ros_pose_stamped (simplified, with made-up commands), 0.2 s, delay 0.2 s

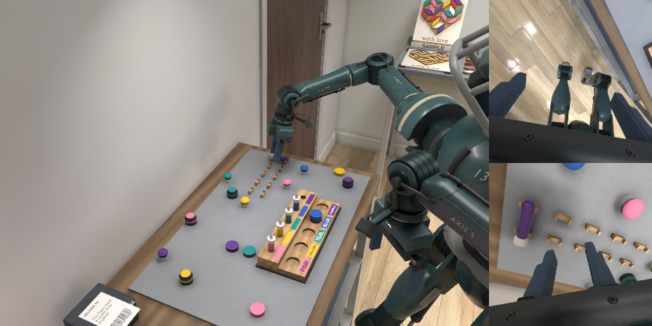R 347 -565 84, 19 -2 -98, 11 99 0, 38. L 376 153 287, 0 0 -100, 0 -100 0, 110. Base. Camera 780 639 913, -22 -80 -56, -96 28 -3
right_pose: {position: {x: 0.3472, y: -0.5648, z: 0.0843}, orientation: {x: 0.056, y: 0.994, z: -0.004, w: 0.095}}
right_gripper: {position: 0.0375}
left_pose: {position: {x: 0.3762, y: 0.1532, z: 0.2868}, orientation: {x: 1.000, y: 0.000, z: 0.000, w: 0.000}}
left_gripper: {position: 0.1100}
base: {forward: 0.0000, left: 0.0000, turn_left: 0.000}

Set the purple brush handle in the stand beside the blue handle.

right_pose: {position: {x: 0.3425, y: -0.6011, z: 0.0805}, orientation: {x: 0.172, y: 0.985, z: 0.002, w: 0.001}}
left_pose: {position: {x: 0.3764, y: 0.1531, z: 0.2866}, orientation: {x: 1.000, y: 0.000, z: 0.000, w: 0.001}}
base: {forward: 0.0000, left: 0.0002, turn_left: 0.000}
